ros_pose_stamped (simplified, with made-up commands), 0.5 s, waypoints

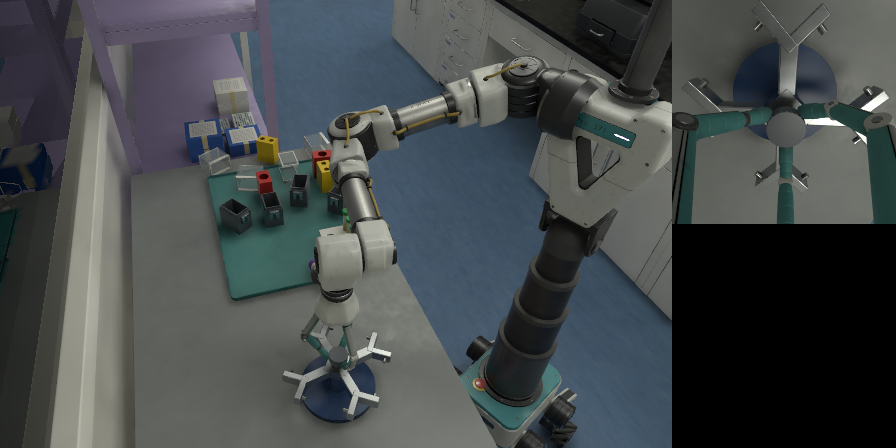R 600 -165 126, 0 1 -100, -76 65 1, 32, tips 0 -20 198, 20 10 199, -21 14 199. Base. Camera 1022 299 1054, -50 -56 -66, -75 66 1
pose: {position: {x: 0.5998, y: -0.1653, z: 0.1263}, orientation: {x: -0.416, y: 0.909, z: 0.006, w: 0.001}}
gripper: {position: 0.0322}
thumb: {thumb_x: 0.0000, thumb_y: -0.0195, thumb_z: 0.1980}
index: {index_x: 0.0203, index_y: 0.0101, index_z: 0.1988}
middle: {middle_x: -0.0208, middle_y: 0.0144, middle_z: 0.1987}
base: {forward: 0.0000, left: 0.0000, turn_left: 0.000}

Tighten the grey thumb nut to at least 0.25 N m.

pose: {position: {x: 0.6005, y: -0.1626, z: 0.1278}, orientation: {x: 0.182, y: 0.983, z: 0.005, w: -0.002}}
gripper: {position: 0.0429}
thumb: {thumb_x: 0.0000, thumb_y: 0.0183, thumb_z: 0.1814}
index: {index_x: -0.0311, index_y: -0.0124, index_z: 0.1714}
middle: {middle_x: 0.0254, middle_y: -0.0187, middle_z: 0.1716}
base: {forward: -0.0001, left: 0.0001, turn_left: 0.000}
